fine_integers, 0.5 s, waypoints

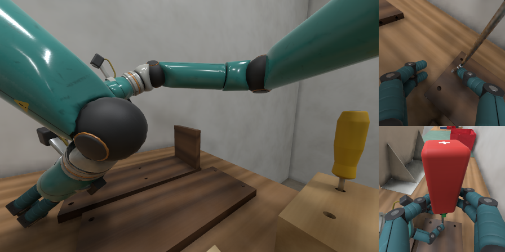R 528 16 188, -10 87 -47, 99 14 5, 35, tips 0 -24 143, 12 28 148, -12 28 147. L 505 25 35, 70 38 -60, 58 -80 17, 55, tips 0 37 146, 12 -35 147, -12 -35 147. Base. Camera 173 -52 200, 82 -56 -14, -57 -83 0
52820,1597,18771,-14159,-16801,-8969,3497,0,-2418,14342,1151,2807,14753,-1152,2770,14690,50459,2520,3451,-25415,-9455,-13340,5474,0,3692,14556,1151,-3525,14682,-1152,-3460,14658,0,0,0

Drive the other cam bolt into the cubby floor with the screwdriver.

52817,1535,18176,-14204,-16816,-8885,1988,0,1079,12548,1152,-360,13590,-1151,-417,13412,50519,2571,3462,-25406,-9477,-13338,5213,0,3394,14556,1151,-3557,14686,-1152,-3569,14660,0,-11,0
